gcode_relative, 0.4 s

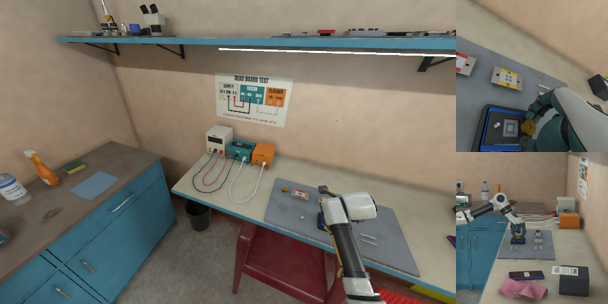R 503 -427 50, 0 -1 -100, 70 -72 0, 28, tips 15 25 125, 24 68 126, 7 68 125, -10 41 63, -22 39 58. Base. Camera 83 -1 653, 82 3 -56, 4 -100 0

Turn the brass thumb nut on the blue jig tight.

G91 G1 X-1.1 Y-0.6 Z0.2 A0.0 B0.0 C44.3 S27.7
M100 (ring) 0.0 -0.3 2.5
M100 (little) 0.9 0.0 1.0
